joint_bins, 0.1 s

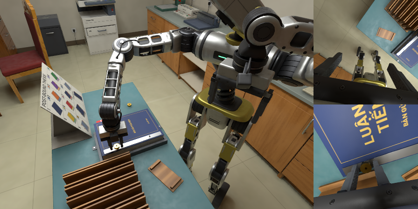R joints 88 40 -115 77 -85 64 160, 509 -259 81, 0 0 -100, -84 55 0, 35. L joints 129 35 -99 101 -57 98 -115, 383 128 433, 0 0 -100, 0 -100 0, 110. Torso joints 481. Base. Camera 802 208 755, -60 -48 -64, -63 77 1

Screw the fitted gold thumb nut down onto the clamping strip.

130 128 126 129 129 128 83 82 129 128 128 127 129 129 128 255 126 128 128 128
